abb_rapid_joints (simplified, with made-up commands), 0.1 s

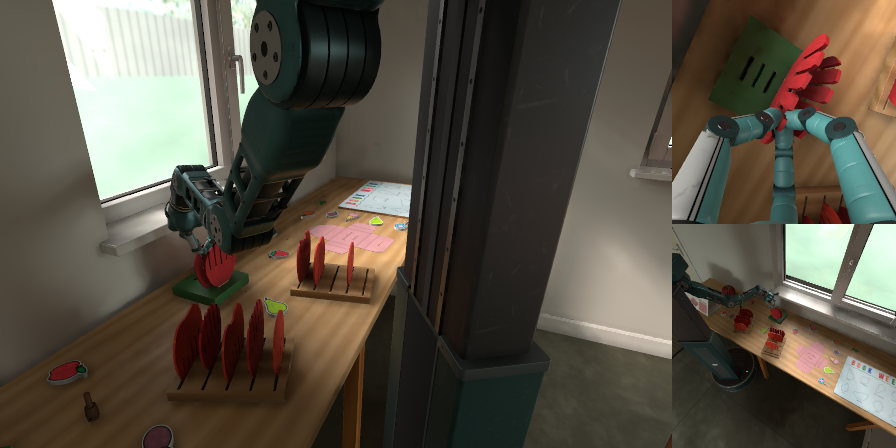R joints 62 35 66 6 -57 140, 325 -538 911, -19 -31 -93, -86 51 1, 1, tips 0 -11 152, 7 4 151, -6 4 151. Torso joints 736. Base. Camera 122 406 1353, -15 -91 -38, -99 16 1
MoveAbsJ [62.0,34.9,66.2,6.1,-57.3,139.8], v10, fine, tool0;
g_MoveTo 0.6;
Set_thumb [0.0,-10.6,152.2];
Set_index [6.6,3.8,150.5];
Set_middle [-6.5,3.7,150.6];
Set_torso [735.5];
Set_base [0.0,0.0,0.0];

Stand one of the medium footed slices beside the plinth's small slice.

MoveAbsJ [62.1,35.0,65.7,6.2,-57.0,139.7], v20, fine, tool0;
g_MoveTo 0.0;
Set_thumb [0.0,-0.6,147.2];
Set_index [3.6,-2.2,147.5];
Set_middle [-2.5,-2.2,147.6];
